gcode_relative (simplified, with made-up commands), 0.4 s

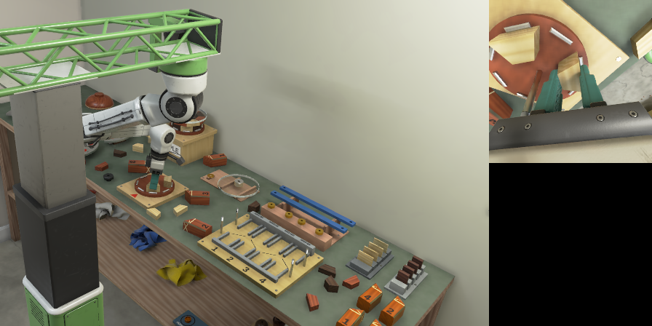R 460 298 64, -10 9 -99, -67 -74 0, 29. Base. Camera -601 -1085 1126, 66 58 -48, 69 -72 10

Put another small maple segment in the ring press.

G91 G1 X0.1 Y0.5 Z-3.5 A0.0 B0.0 C0.0 S44.4
